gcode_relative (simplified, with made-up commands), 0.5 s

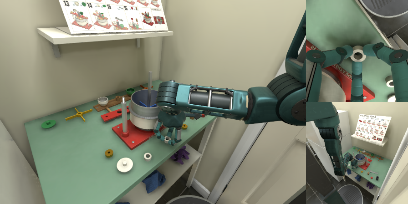R 288 69 822, 5 -1 -100, -48 88 -3, 19, tips 0 -16 152, 17 10 152, -15 9 152. Base. Camera 1 360 1237, 68 -50 -53, -55 -83 6

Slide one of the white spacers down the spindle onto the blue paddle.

G91 G1 X0.4 Y1.4 Z89.9 A-0.9 B-2.0 C11.8 S4.7
M100 (thumb) 0.0 -2.3 1.2
M100 (index) 1.5 1.7 1.6
M100 (middle) -1.7 1.8 0.6
